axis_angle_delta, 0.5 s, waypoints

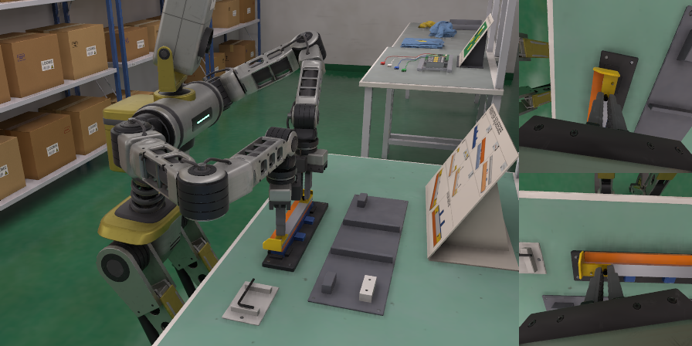R 346 -118 64, 0 0 -100, -24 97 0, 9. L 351 82 65, 0 0 -100, 100 -6 0, 9. Base. Camera 652 -1183 650, -29 88 -38, 95 31 -1

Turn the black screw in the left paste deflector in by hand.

right position: 0.1 -0.1 -0.1; rotation: 0.00 0.00 -1.00 36.9; gripper: 0.0
left position: 0.1 0.1 0.0; rotation: 0.00 0.00 -1.00 37.3; gripper: 0.6
base: 0.0 0.0 0.0
